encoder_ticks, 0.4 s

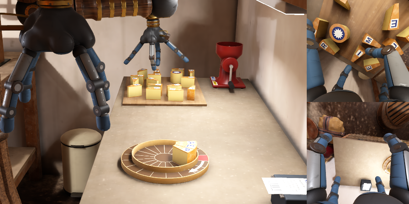R joints 38 107 -84 82 106 -98 -43, 757 -199 311, 0 0 -100, 0 100 0, 195, tips 0 -110 179, 109 0 179, 0 109 179, -109 0 179. L joints 48 93 96 93 -89 -85 -23, 77 905 86, 7 4 -100, 48 -88 0, 68, tips 0 44 179, 146 0 157, 0 -44 179, -144 0 160. Torso joints 265. Base. Camera 1370 -680 573, -60 73 -31, 77 64 1
2477,3264,1094,2983,3254,934,1554,195,0,-110,179,109,0,179,0,109,179,-109,0,179,2597,3108,3143,3107,1041,1077,1789,68,0,44,179,146,0,157,0,-44,179,-144,0,160,265,0,0,2048

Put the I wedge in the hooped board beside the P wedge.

2478,3259,1090,2988,3251,939,1556,195,0,-110,179,109,0,179,0,109,179,-109,0,179,2600,3085,3162,3101,1065,1094,1788,68,0,44,179,146,0,158,0,-44,179,-146,0,157,272,0,0,2048
